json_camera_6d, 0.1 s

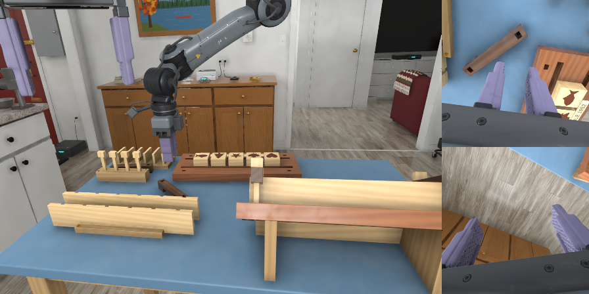R -162 -79 317, 5 93 37, 89 -21 41, 94. L -146 22 799, 5 93 37, 12 -38 92, 30. Base. Camera 1263, -5 -93 -37
{"right": {"position": [-0.162, -0.079, 0.317], "rotation": [-0.462, -0.308, 0.832, 0.886, -0.209, 0.414], "gripper": 0.094}, "left": {"position": [-0.146, 0.022, 0.799], "rotation": [-0.992, 0.000, 0.127, 0.117, -0.378, 0.918], "gripper": 0.030}, "base": [0.000, 0.000, 0.000]}

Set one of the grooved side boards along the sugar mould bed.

{"right": {"position": [-0.162, -0.079, 0.317], "rotation": [-0.462, -0.308, 0.832, 0.886, -0.209, 0.414], "gripper": 0.094}, "left": {"position": [-0.183, 0.046, 0.751], "rotation": [-0.990, -0.008, 0.142, 0.135, -0.370, 0.919], "gripper": 0.030}, "base": [0.000, 0.000, 0.000]}
